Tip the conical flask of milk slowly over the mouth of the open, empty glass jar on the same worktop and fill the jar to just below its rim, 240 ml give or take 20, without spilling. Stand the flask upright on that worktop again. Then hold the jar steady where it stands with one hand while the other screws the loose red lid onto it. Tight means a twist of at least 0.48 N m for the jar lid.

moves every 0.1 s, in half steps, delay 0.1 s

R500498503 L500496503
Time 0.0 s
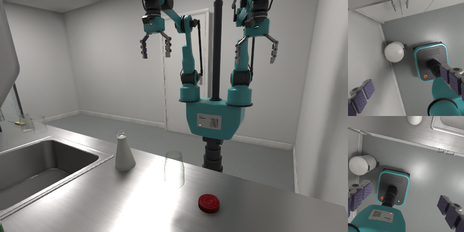C517 R475497471500600500414500551116e514445570 L578507448500600500414500551116e601441553

R495512497494498502500
R488534486487496506500
R478560474478492511500
R469580464472490516500
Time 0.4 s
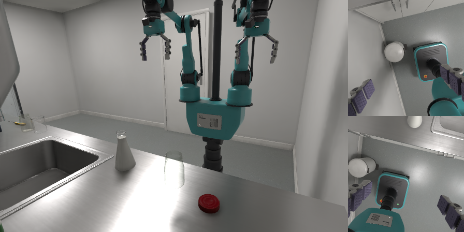C517 R474500469498600496413500550116e514444571 L578507448500600500414500551116e601441553

R464596455466488519500
R461604452462486520500
R460608450459486520500
R460608450459486520500
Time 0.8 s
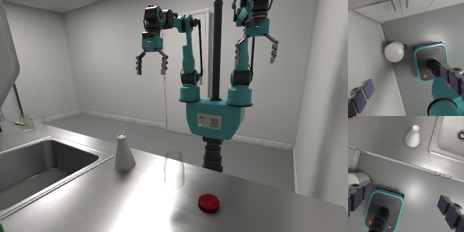C517 R468517461489597477410500544116e516443574 L578507448500600500414500551116e601441553

R460610450458486518500
R460610450458486518500
R460610450456486517500
R460608450456486517500
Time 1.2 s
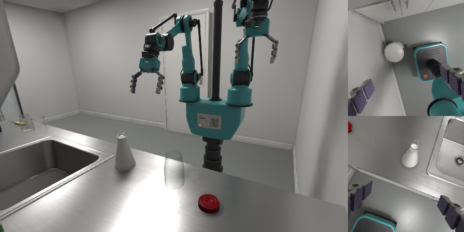C517 R461536452482587453407500536116e514444573 L578507449500600500414500551116e601441553

R460608450458486515500
R460608450456486514500
R461606452458486512500
R462600456459488511500
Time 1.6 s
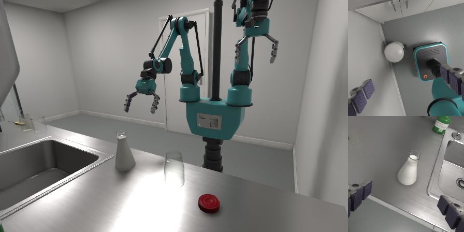C517 R454555443480571432404500528116e507449561 L578507449500600500414500551116e601441553

R466588461465490509500
R473574468470490508500
R482552479480494504500
R489528491490496504500 L503498503
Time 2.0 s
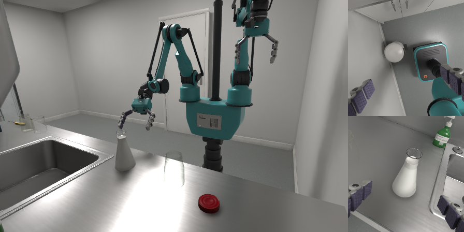C517 R449570436482554418402500522116e495461545 L578507448500600500414500551116e601441554

hold
hold
R501496502
hold
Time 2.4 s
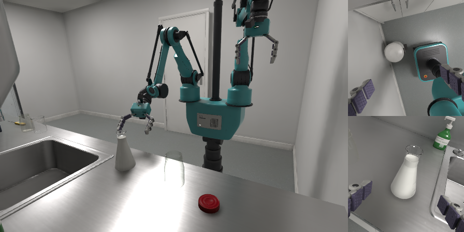C517 R448572435482552416402500521116e491466541 L578507449500600500414500551116e601441554

hold
hold
R501494502
R501494504
R501494504
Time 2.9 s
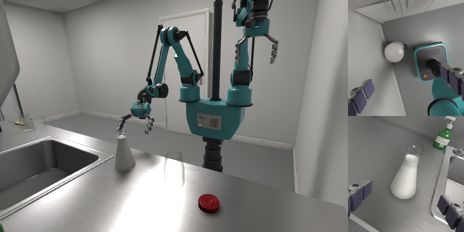C517 R448572435482552416402500521116e492465541 L578507448500600500414500551116e601441554

hold
hold
R500498497
R495510478
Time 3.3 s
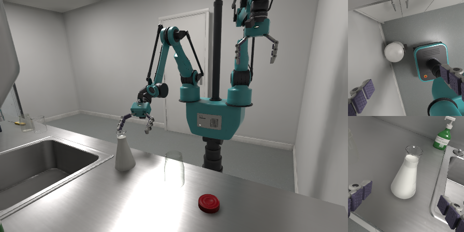C517 R448572435482552416402500521116e492465542 L578507448500600500414500551116e601441553

R491524455
R485540431
R482550418
R482550418
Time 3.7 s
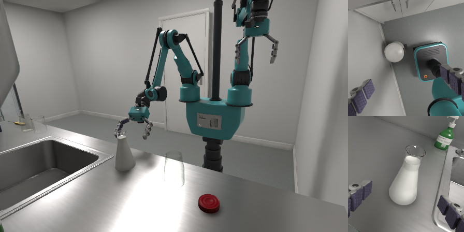C517 R446577427482552416402500520116e490470537 L578507449500600500414500551116e601441553

R484544427500500500484
R487532442
R492524457
R495514476
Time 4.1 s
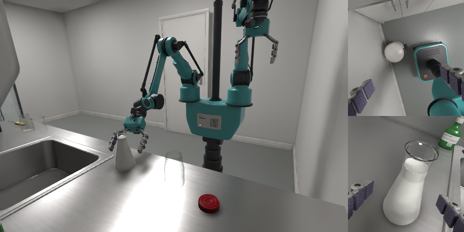C517 R444584415483552416402500520105e488480529 L578507448500600500414500551116e601441554

hold
R499498498
R498496501500500500460
R498496501500500500460
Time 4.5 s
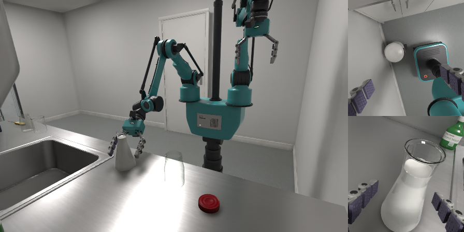C517 R443586413482552416402500520097e487483527 L578507449500600500414500551116e601441554

R500496503500500500461
hold
R501498502
hold
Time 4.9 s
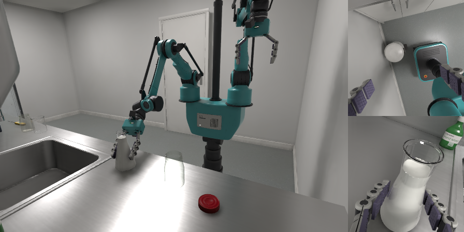C517 R443586413482552416402500520062e487483527 L578507448500600500414500551116e601441554

R501494502
R501478502
R501458502
R500440503
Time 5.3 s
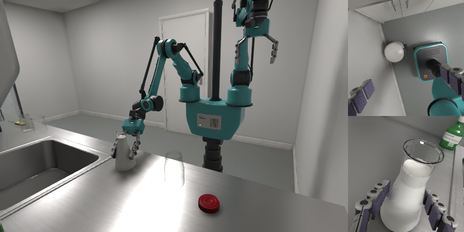C517 R443585412483552416402500520062e488483527 L578507448500600500414500551116e601441554

R501432504
R501448504
R500470503497500500500
hold
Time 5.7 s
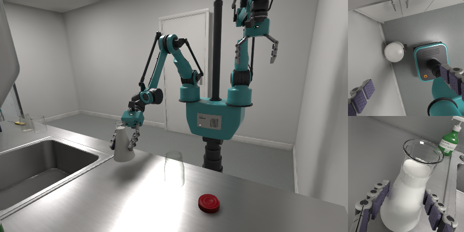C517 R443576413483552417402500520062e490477531 L578507449500600500414500551116e601441554

hold
hold
R501494504 L501496504
hold
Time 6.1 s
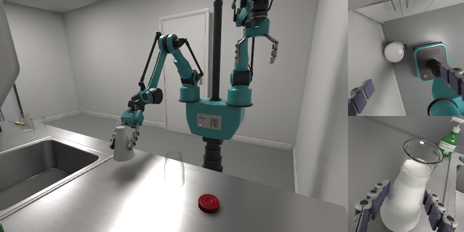C517 R443576412483552416402500520062e490476531 L578507448500600500414500551116e601441554

hold
R501494504
hold
hold
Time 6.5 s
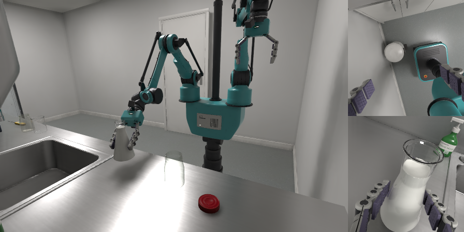C517 R443576413483552416402500520062e490476531 L578507448500600500414500551116e601441554

R518496493502496506500
R538498480508490512500
R561502466513484518500
R576504456515480521500
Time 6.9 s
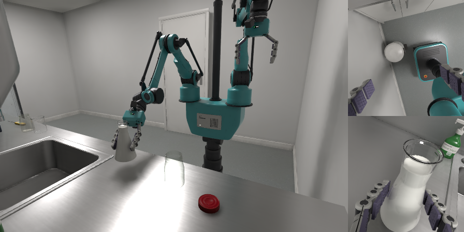C517 R446576411483553417402496517062e491476531 L578507449500600500414500551116e601441554

R583504452518478524500
R586504450519478526500
R583504452519478526500
R577502455521480524500
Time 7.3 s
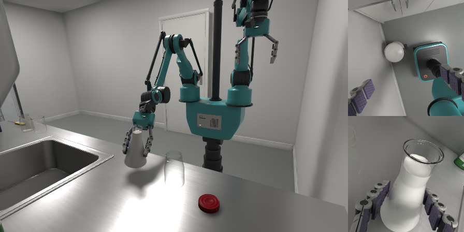C517 R460578402485560421402481504062e497477527 L578507448500600500414500551116e601441554

R565500462522482526500
R552498471522486529500
R535496483522492531500
R522494492520496533500
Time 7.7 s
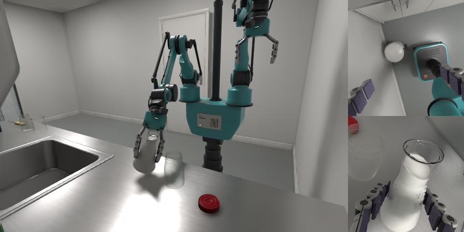C517 R470579395483567428406466491062e503479524 L578507448500600500414500551116e601441554

R511492498522498534500
R506492500520500536500
R506494500520500536500
R503494500517500532500
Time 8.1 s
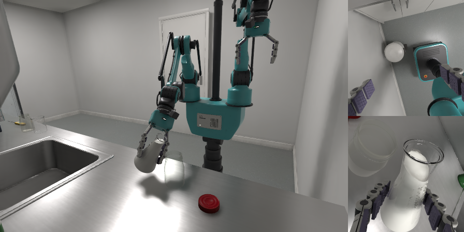C517 R472579394470571436415450484062e508480522 L578507448500600500414500551116e601441554

R503494500512500524500
hold
hold
hold
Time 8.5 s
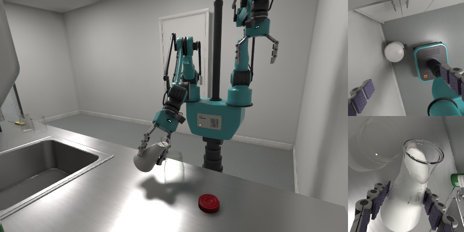C517 R473579394461571441422441480062e512481520 L578507448500600500414500551116e601441554

hold
hold
hold
hold
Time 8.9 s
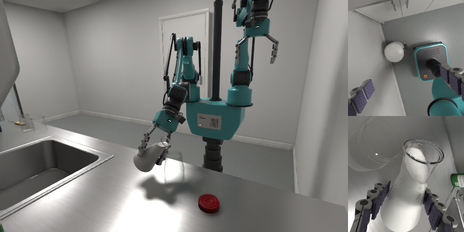C517 R473579394461571441422441480062e512482520 L578507448500600500414500551116e601441554

R498494504
hold
hold
hold
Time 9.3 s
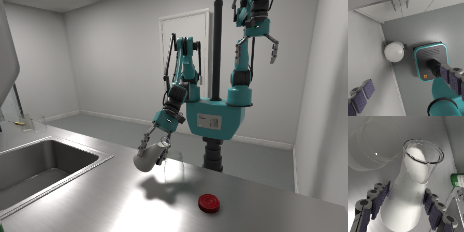C517 R473579394461571441422441480062e512482520 L578507448500600500414500551116e601441554

hold
hold
hold
hold
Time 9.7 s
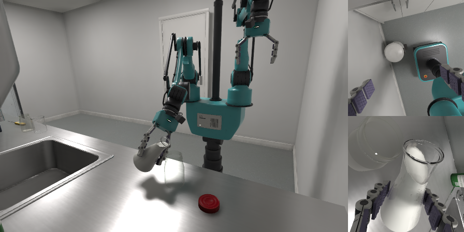C517 R473579394461571441422441480062e512482520 L578507448500600500414500551116e601441554

hold
R498492504506500510500
R497492505511500519500
R494488508517500525500
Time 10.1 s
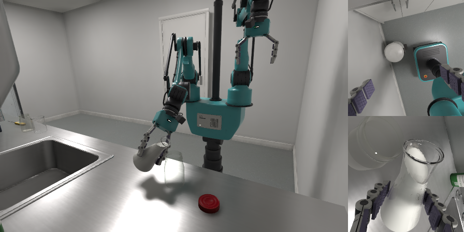C517 R472579394459571443423439479062e512482520 L578507448500600500414500551116e601441554

R492484509516502528500
R492478509516500528500
R491476508516500528500
R491476508516500528500
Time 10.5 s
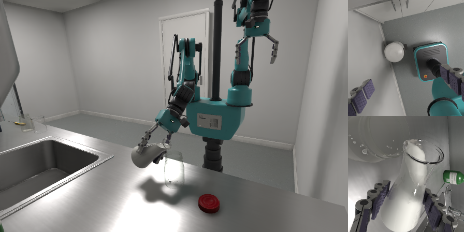C517 R471577395448569449434430473062e515483518 L578507448500600500414500551116e601441554

R492476507516500528500
R495478507514500525500
R497480505511500519500
R497484505507500515500
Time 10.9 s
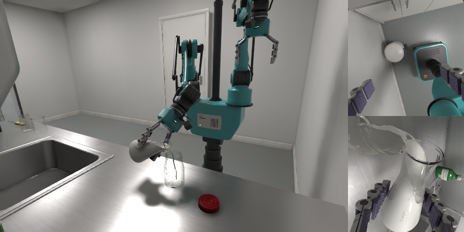C517 R470574395438565456445424466062e517485517 L578507448500600500414500551116e601441554

R497486505508500512500
R498486504508500512500
R500486503506500510500
R501488504506500510500
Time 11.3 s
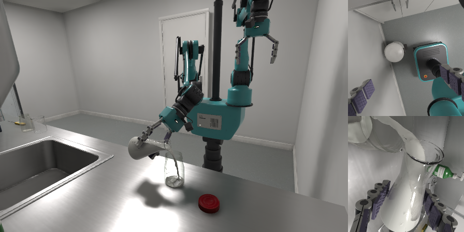C517 R470572396434562459450422462062e518487516 L578507448500600500414500551116e601441554

R500488506505500509500
R498490504504500507500
R498490504504500507500
R498490504502500506500
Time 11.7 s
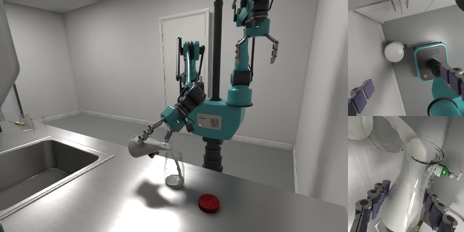C517 R470571396431560460454421460062e519488515 L578507448500600500414500551116e601441554

R500490503502500506500
R500490503502500506500
R500490503502500506500
R500490503502500506500
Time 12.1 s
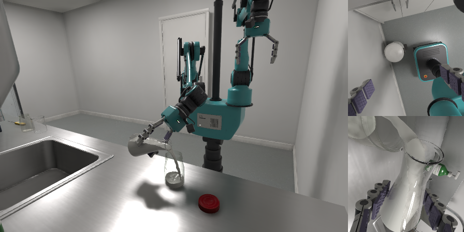C517 R469571396428558461457420459062e520488515 L578507448500600500414500551116e601441554

R501490504502500506500
R501492504502500506500
R501492504504500505500
R500492503504500505500
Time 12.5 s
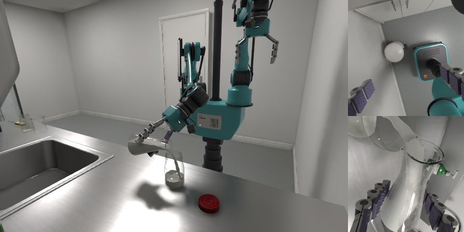C517 R469570396427557462459419458062e520489515 L578507448500600500414500551116e601441554

R500490503504500505500
R500490503502500506500
R500490503502500506500
R500490503502500506500
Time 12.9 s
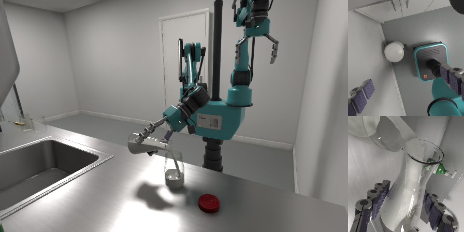C517 R470569396425555463462419456062e521490514 L578507448500600500414500551116e601441554

hold
R500492503502500506500
R500492503
R500490503502500506500
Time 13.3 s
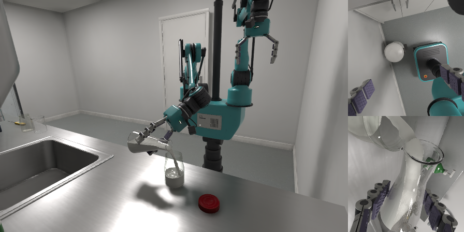C517 R470569396424554464464419455062e521490514 L578507448500600500414500551116e601441554

R498490504504500505500
R498490504504500505500
R501492504502500506500
R501492504502500506500
